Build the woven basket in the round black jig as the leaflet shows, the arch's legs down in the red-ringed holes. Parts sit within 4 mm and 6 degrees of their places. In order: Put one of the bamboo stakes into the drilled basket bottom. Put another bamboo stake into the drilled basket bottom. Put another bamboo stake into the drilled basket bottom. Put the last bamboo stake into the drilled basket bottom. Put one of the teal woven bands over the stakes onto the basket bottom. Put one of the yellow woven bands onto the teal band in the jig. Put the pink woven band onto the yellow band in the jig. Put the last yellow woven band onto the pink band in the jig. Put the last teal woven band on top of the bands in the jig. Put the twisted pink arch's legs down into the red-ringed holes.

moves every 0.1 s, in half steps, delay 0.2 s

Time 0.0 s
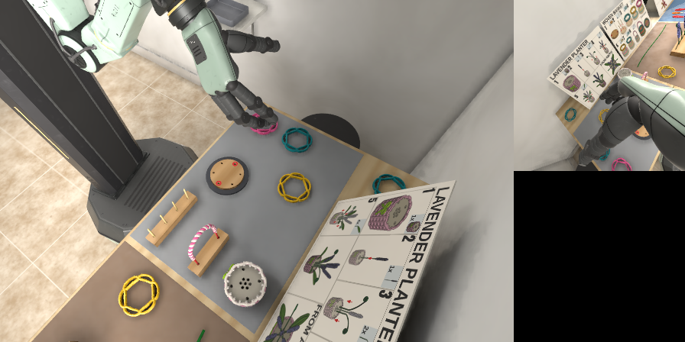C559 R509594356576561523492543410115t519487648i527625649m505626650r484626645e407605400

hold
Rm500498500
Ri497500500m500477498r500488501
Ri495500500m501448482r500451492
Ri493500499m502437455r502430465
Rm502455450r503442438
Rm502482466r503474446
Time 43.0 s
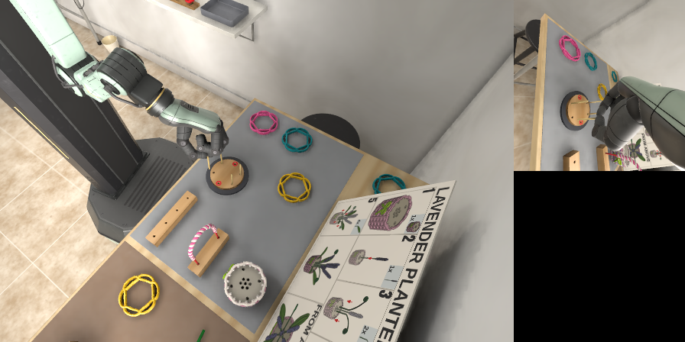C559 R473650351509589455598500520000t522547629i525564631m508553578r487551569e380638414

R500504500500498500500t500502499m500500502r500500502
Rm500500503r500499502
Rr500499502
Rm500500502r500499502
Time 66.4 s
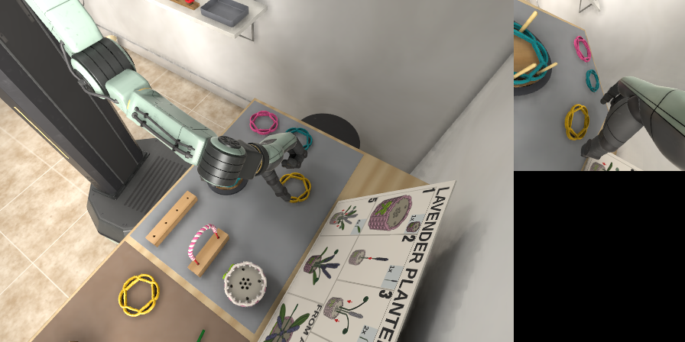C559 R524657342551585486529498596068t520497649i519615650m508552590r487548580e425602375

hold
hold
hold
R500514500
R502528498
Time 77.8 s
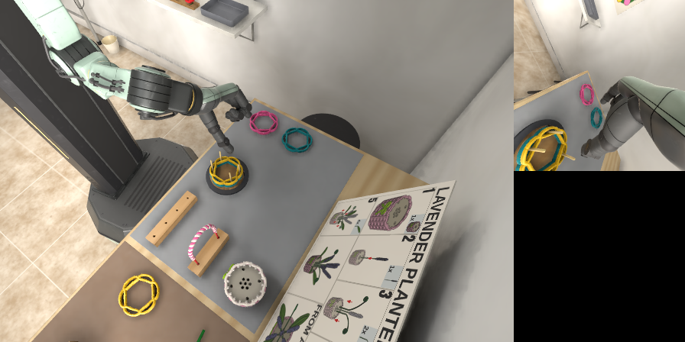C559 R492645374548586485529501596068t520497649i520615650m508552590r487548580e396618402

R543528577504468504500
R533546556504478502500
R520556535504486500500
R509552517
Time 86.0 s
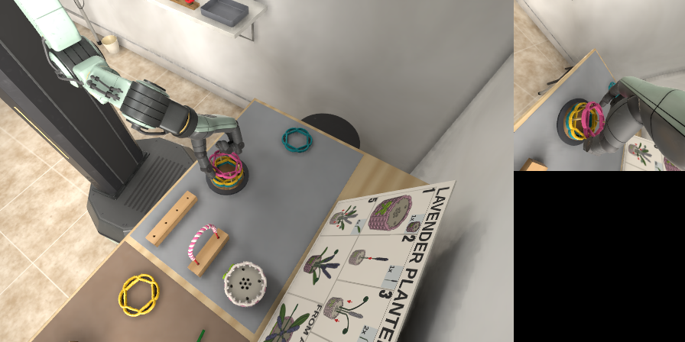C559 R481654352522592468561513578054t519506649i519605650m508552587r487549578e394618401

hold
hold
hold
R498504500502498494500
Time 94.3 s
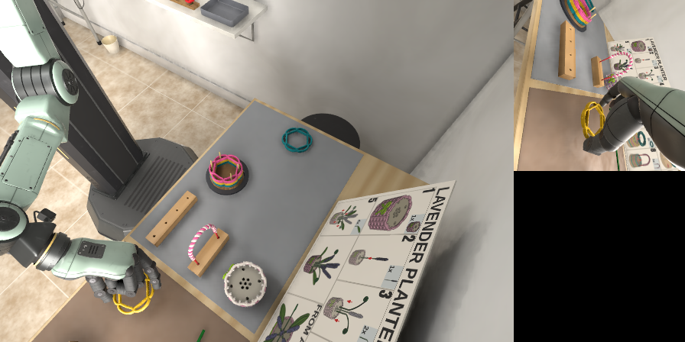C559 R437656278513589456597498525055t519506649i519606651m508553578r487551569e387612375

R522442539502488500500
R531452554502484500500t500505500i500496500
R542464571500480500500i500495500
R547480583500478500500
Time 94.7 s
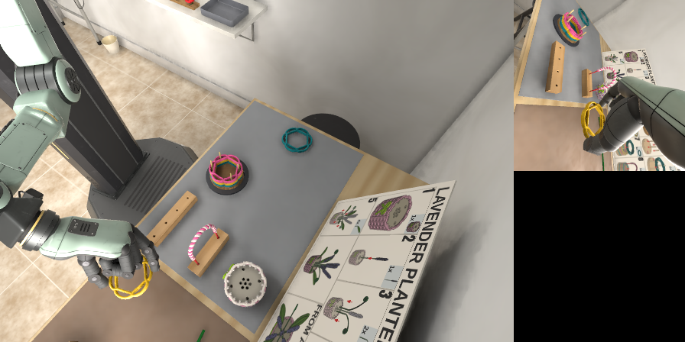C559 R441642285516589457595498532054t519506649i520605651m508553578r487551569e388613378

R549492587502476498500i500496500
R551498587502474498500t500502500i500498500m500500502r500500501
R551500587502474500500i500499500m500499503r500499503
R551502587502474500500t499500500m500499504r500499504
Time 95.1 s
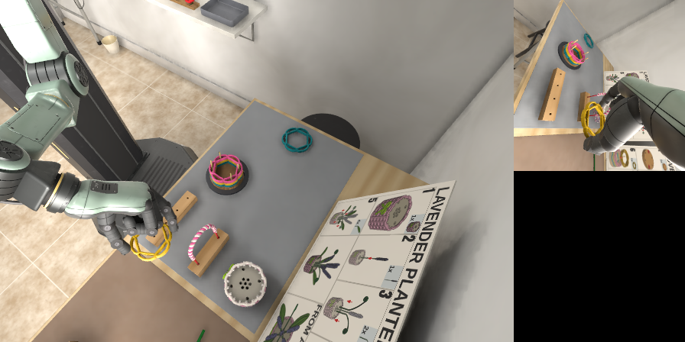C559 R451638304523589460588498547053t519507649i520605650m508553578r487551569e390615386

R549502587502474500500i500500499m500499504r500499504
R551500589500474498500m500500504r500499503
R551500589500474498500t500501500m500500503r500499503
R549502587502474498500t500502500i500498501m500500503
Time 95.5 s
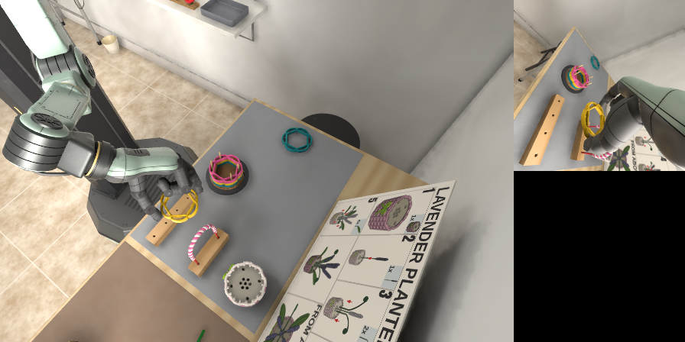C559 R463638323530589465577499563054t519506649i520605650m508552583r487549574e391617393

R549504585502474500500r500500502
R547510579502476500500
R540516569502480498500t501501500i500499500m500500501r500500501
R529522550502486498500r500500501
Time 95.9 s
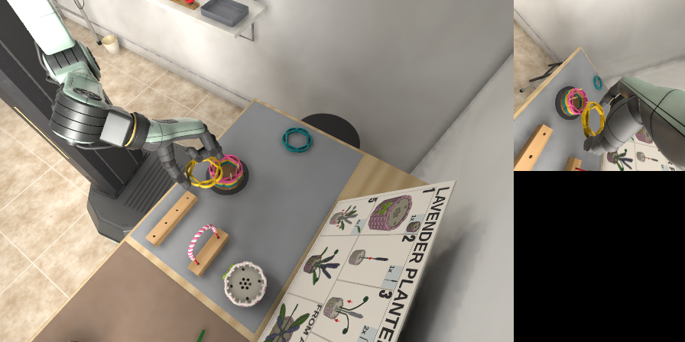C559 R474639342536589471564499577053t519507649i520605650m508552586r487549576e392618398

R516524529502492498500m500500501
R507520512t500501500
R504510504500498500500
R500504500
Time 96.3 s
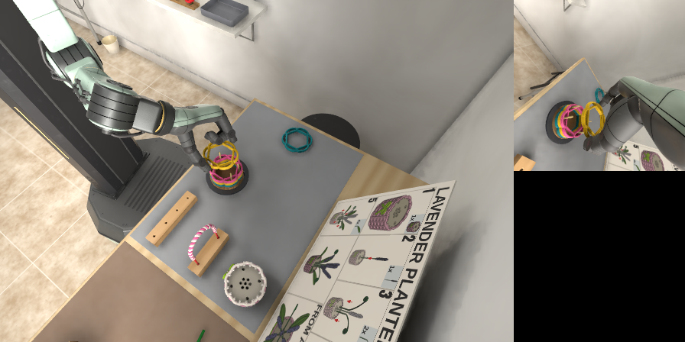C559 R480644352538589476557498582053t519507649i520605650m508552587r487549578e391618401

R500502500
Rr500500501
hold
hold
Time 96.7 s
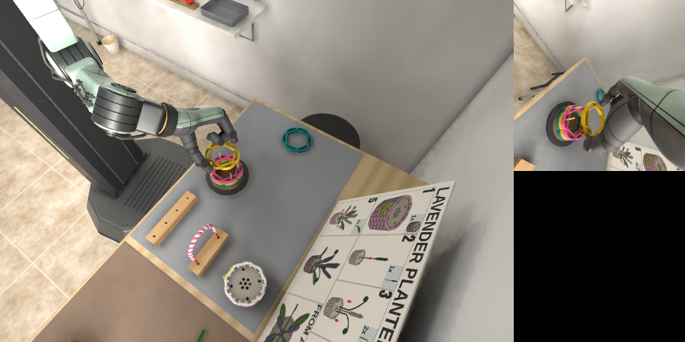C559 R480645352538589476556498583053t519507649i520605650m508552587r487549578e392618401

R500508500500502500500
R500518500498504500500
R502520500496504500500
R502516500
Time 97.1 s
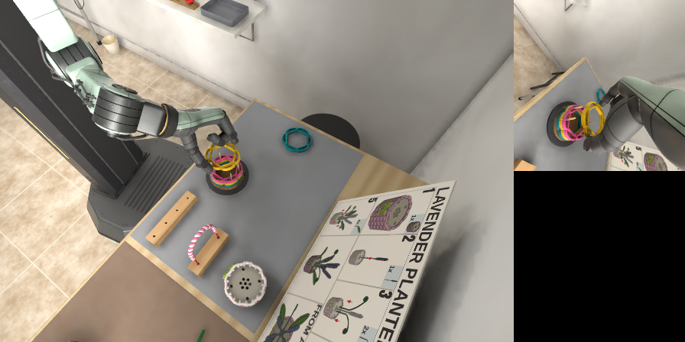C559 R480647352538589475557499582053t519507649i520605650m508552587r487549578e391618401

R502512500498502498500m500500501
R502512498
R500510500500502500500
R500508500
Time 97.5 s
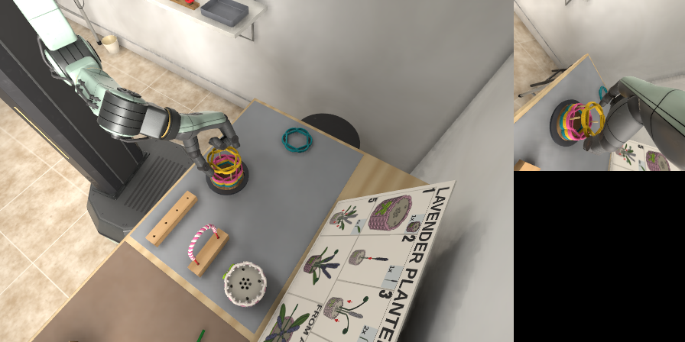C559 R480650352538588473559499581053t519507649i520605650m508552588r487549578e390618403

R500506500
R500508500
R500510500
R500508502
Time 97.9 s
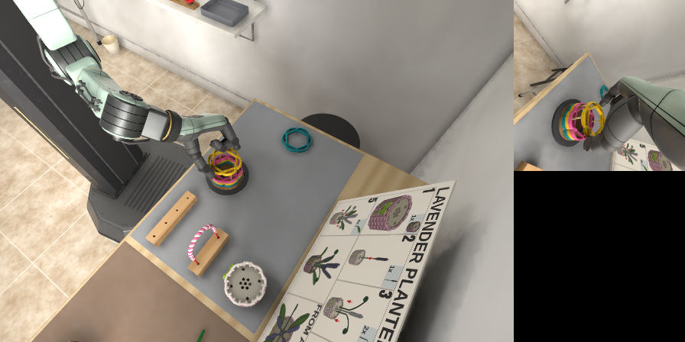C559 R480651352538588473559499580053t519507649i520605650m508552588r487549578e389618403

R500504502
R500502500
hold
hold
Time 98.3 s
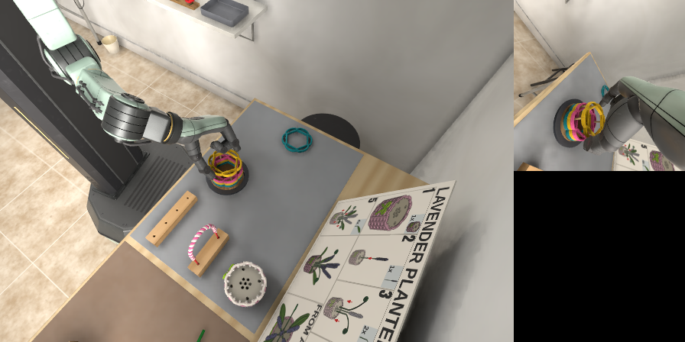C559 R480653352538588473559500581053t519507649i520605650m508552588r487549578e389619404

R500508500498498502500
R500516500
R500518500498498500500
R498518500498498500500
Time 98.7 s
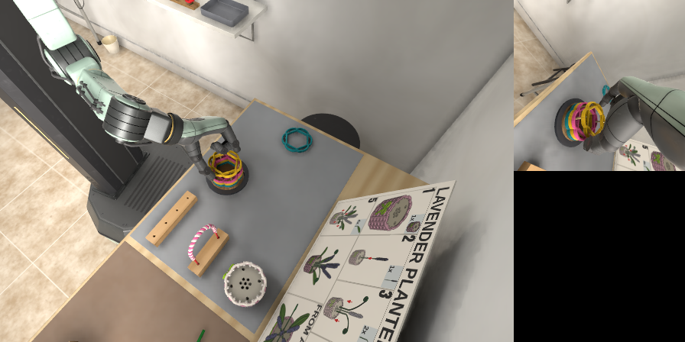C559 R480655352537588472559501581053t519507649i520605650m508552588r487549578e389619404

R498512500
hold
hold
hold
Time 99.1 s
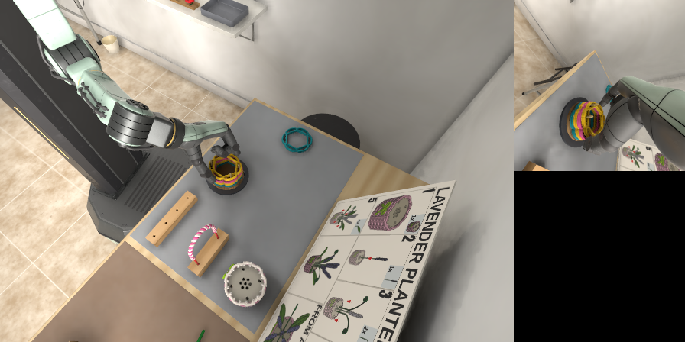C559 R480657352538588472558501582053t519507649i520605650m508552588r487549578e389619404

hold
Rt500499500i500501500
hold
Rt500498500i500502500
hold
Rt500497500i500503500
Rt500493500i500506500
Rt500493500i500507500m500500501r500500501
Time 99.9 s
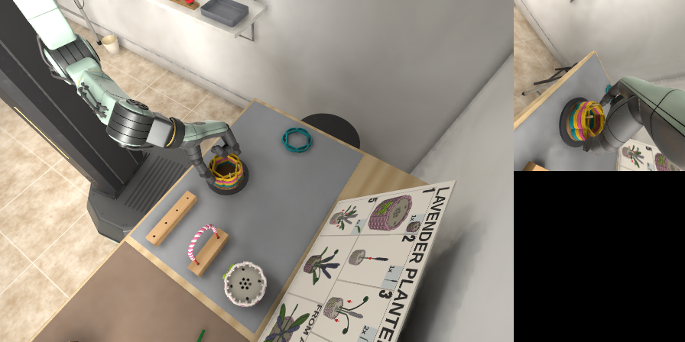C559 R480657352538588472558501582056t519505649i520607650m508552588r487549578e389619404

hold
R500496500
R500478500
R506458502
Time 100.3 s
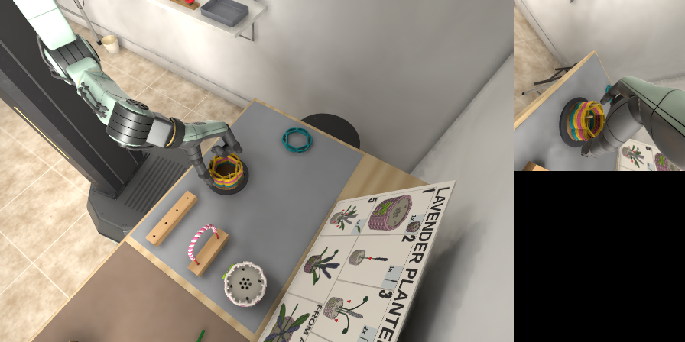C559 R480657352538588472558501582067t519497649i520615650m508552589r487549579e389619404

R525448514
R548452529500500498500
R572468542
R585486551500500496500
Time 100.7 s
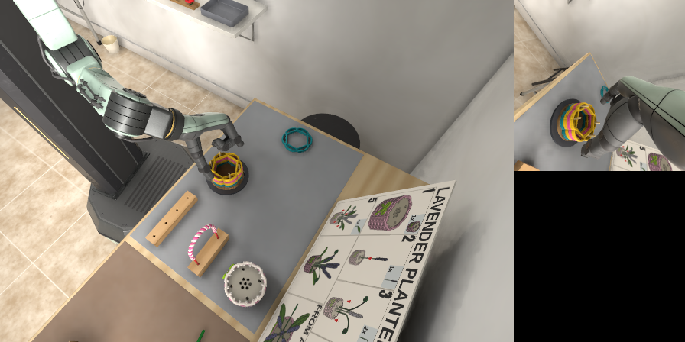C559 R484648354538588471558501581068t519497649i520615650m508552589r487549579e392618402

R589494556
R589498556500498496500
R589500556500498494500
R589504556
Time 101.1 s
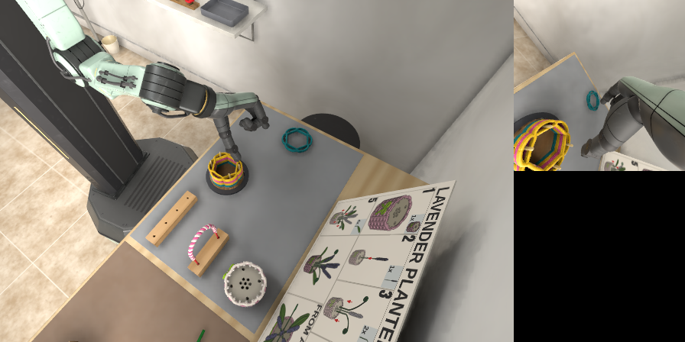C559 R503645365539587471558501581068t519497649i520615650m508552589r487549579e400617401

R583516551500500494500
R573530545
R552546533
R533554520
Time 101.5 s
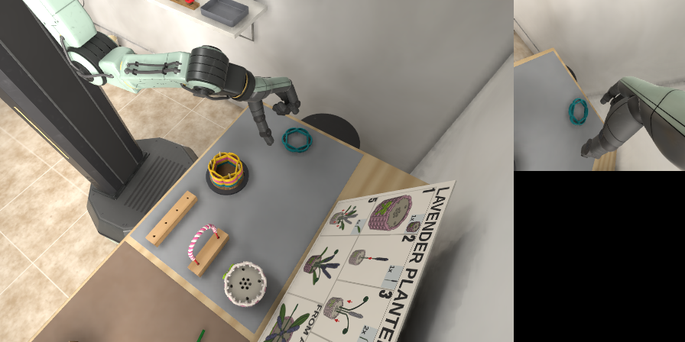C559 R522647377541586471558499582068t519497649i520615650m508552589r487549579e409615401

R515552509500498496500
R504540502
R498524500
hold
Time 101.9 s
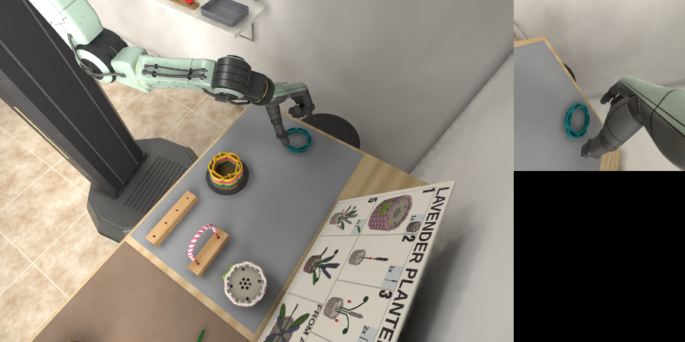C559 R528658381543586472557499582068t519497649i520615650m508552589r487549579e410614401

hold
hold
R500514498500498500500
R502526498500496500500
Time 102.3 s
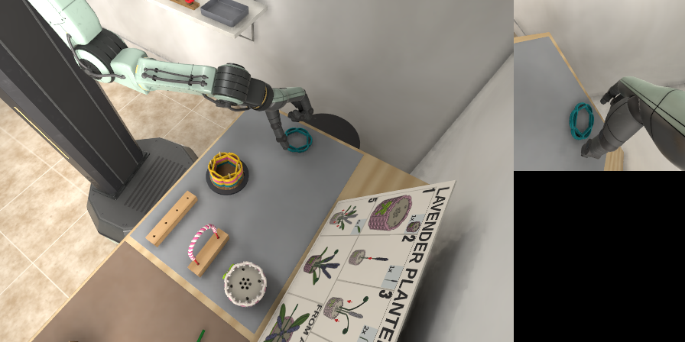C559 R528659381543586472557498582068t519497649i520615650m508552589r487549579e410614401

R502530498
R500526498500498500500
R500524500
R500520500
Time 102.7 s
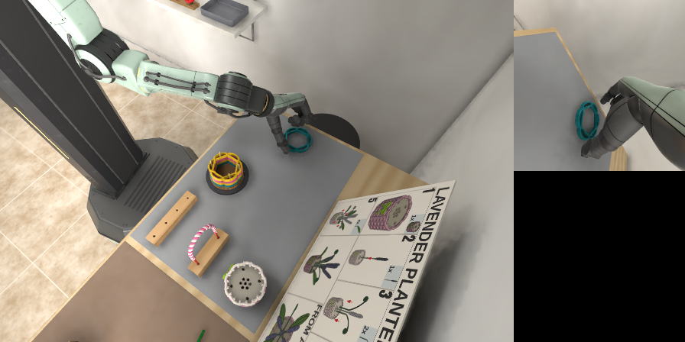C559 R528665381544586473555498583068t519497649i520615650m508552589r487549579e411614401

R500512500
hold
hold
Rt501500500
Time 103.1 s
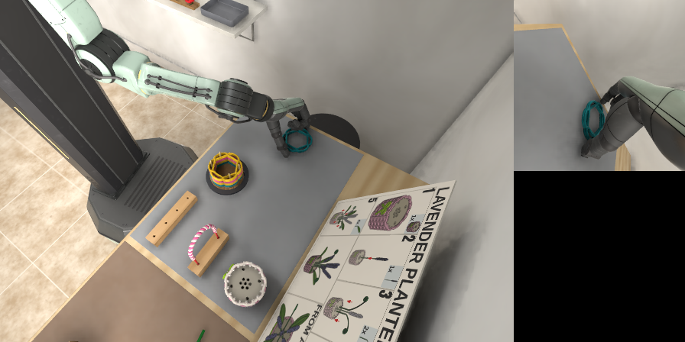C559 R528668381544586473555499583068t519497649i520615650m508552589r487549579e411614401

Rt501501500i500499500
Rt501504500i500496500
hold
Rt501505500i500496500
Rt501505500i500496500
Rt501502500i499500500
Rt501506500i500496500m500500499r500500499
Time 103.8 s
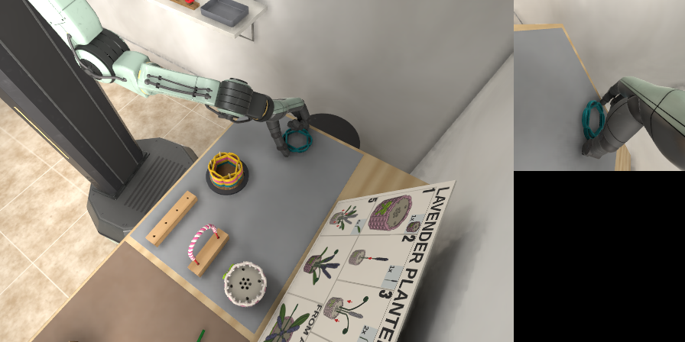C559 R528668380544586472555499583062t519500648i520610650m508552589r487549579e411614401

Rt501508501i500494500m500500496r500500496
hold
Rt501508500i500494500m500500496r500500496
Rt501508500m500500496r500500497
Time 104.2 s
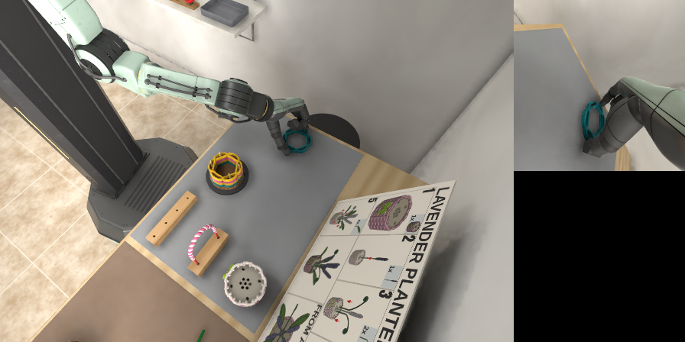C559 R528668380544586472555499583057t518503649i519606650m508552586r487549576e411614401

Rm500500496r500500497
Rt502505500i501496500m500500496r500501497
Rt502504500i501498500m500501498
Rt502503500m500500501r500501500
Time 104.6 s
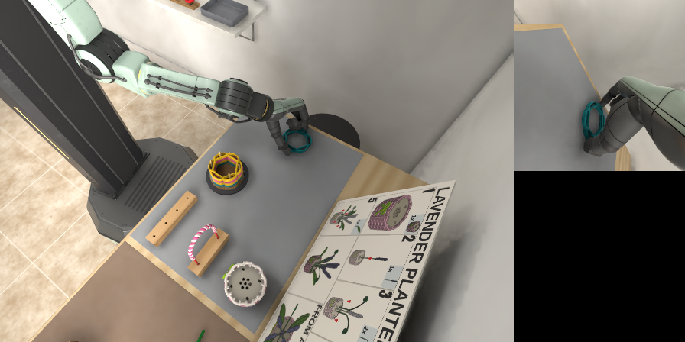C559 R528668380544586472555499583055t518505648i519606650m508552581r487549572e411614401

R500496500t502502500i500499500m500500503r500500502
R500478500t502502501m500500504r500499503
R500458500i499500500m500500503r500499503
R496440498t500501500m500500503r500499503
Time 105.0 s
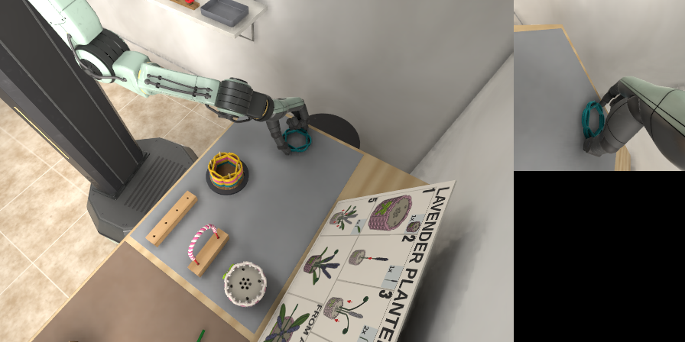C559 R528666381544586473555498583055t520505648i520606650m508553583r487549573e411614401

R492432494
R485432489t499500500m500500502r500500502
R475434484i501500500
R457444475t499502500i501498500m500500501
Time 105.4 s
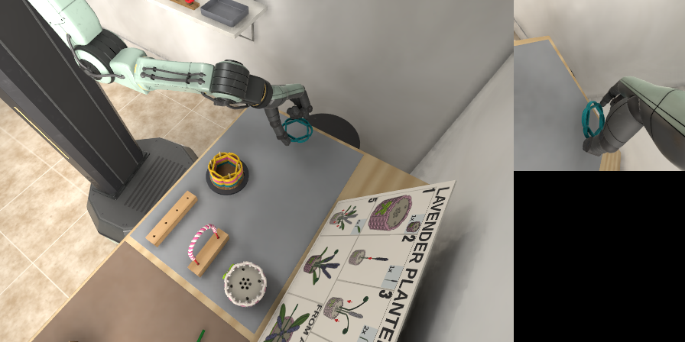C559 R526652379544585473555498583056t520505648i519607650m508552586r487548576e410614401

R440454464t500502500m500500501r500500501
R425472455
R415490449
R411500446500502500500
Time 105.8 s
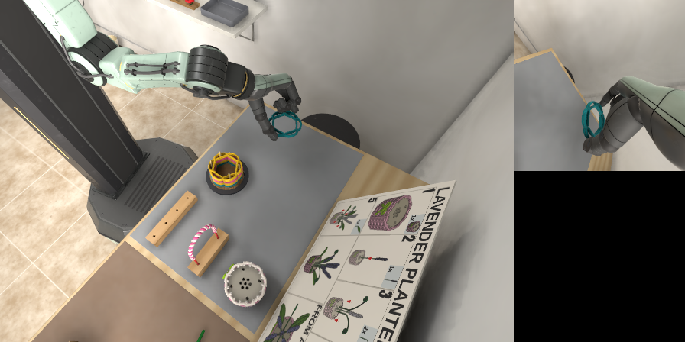C559 R514642372544585473555498583055t519505649i520606650m508552587r487549578e404616400

R411502444
R411504446500502502500
R413506449
R425514453
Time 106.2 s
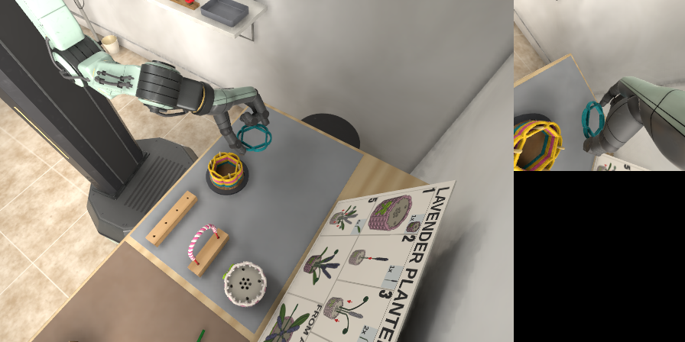C559 R494642360545585473556497583055t519505649i520606650m508552588r487549578e394618402

R438522462
R461526476
R483524489
R494518498
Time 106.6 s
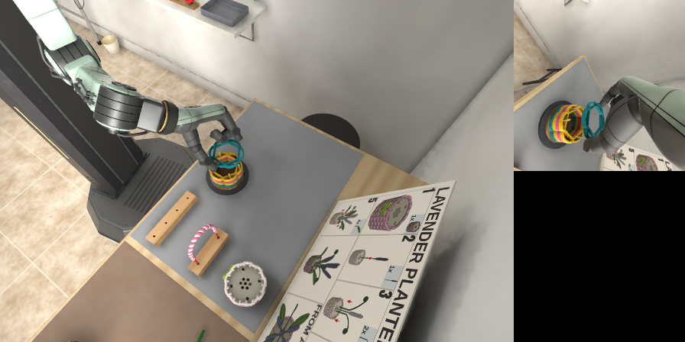C559 R481646352545585473556497583055t519505649i520606650m508552588r487549578e389619404

R498508500
hold
R500500498
hold
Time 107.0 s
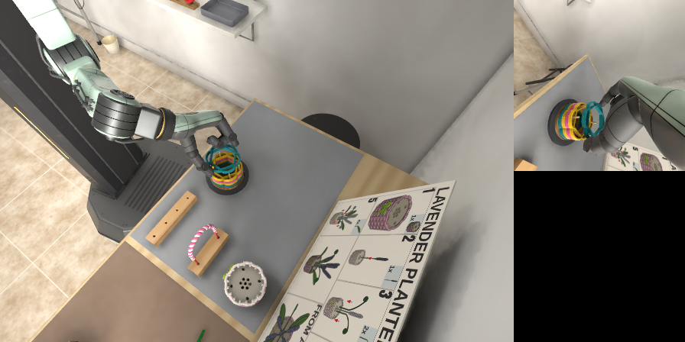C559 R480648352544586472556498583055t519505649i520606650m508552588r487549578e388619404

hold
R502504500498506502500
R502510502496510502500
R502510502496510500500
R502508502496508500500
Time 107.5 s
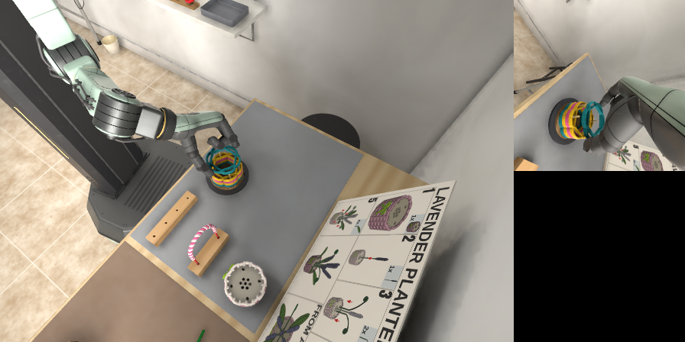C559 R480649352542586469559500581055t519505649i520606650m508552588r487549578e388619405

R502508500
R500508500
R500508500
R500508500
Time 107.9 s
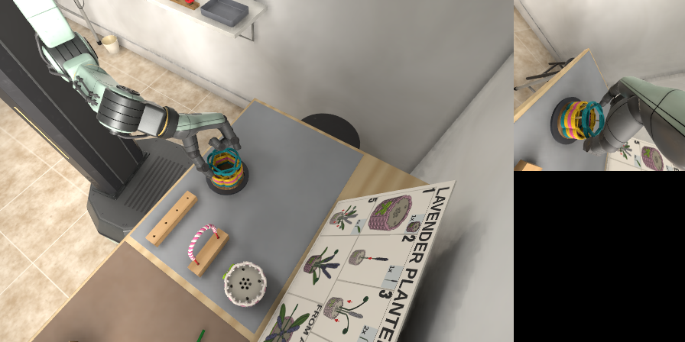C559 R480651352541585467562501578055t519505649i520606650m508552588r487549578e386619407

R500508500
R500508500
R500506500
hold
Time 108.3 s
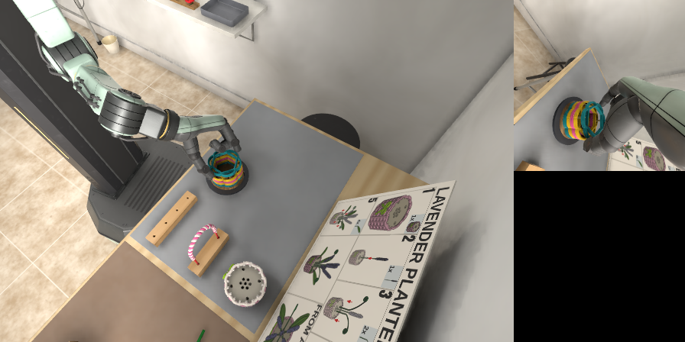C559 R480653352541585467562501578055t519505649i520606650m508552588r487549578e386619407

hold
hold
R500502500502496502500
R500506500502492502500t501502500
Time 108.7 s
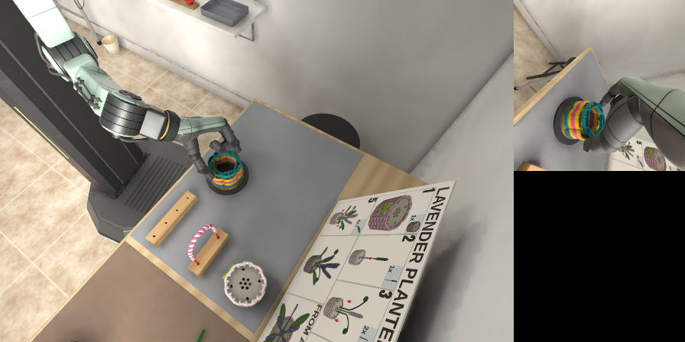C559 R480653352541585467562501578055t519505649i520606650m508552588r487549578e386619407

R500506500502492502500
R500506500502492504500
Rt500501500
hold
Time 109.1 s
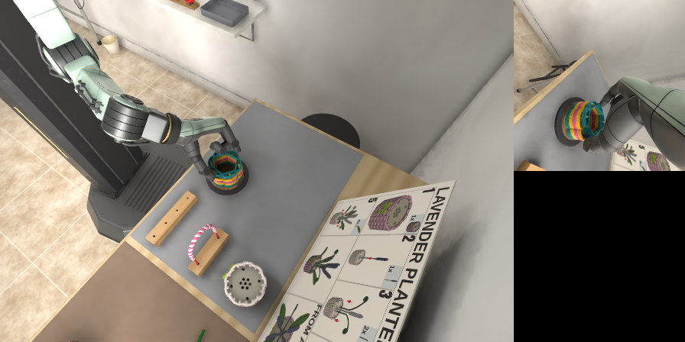C559 R480654352541586470557501582054t520506649i520606650m508552588r487549578e388619405

R500500500502500500500
hold
hold
hold
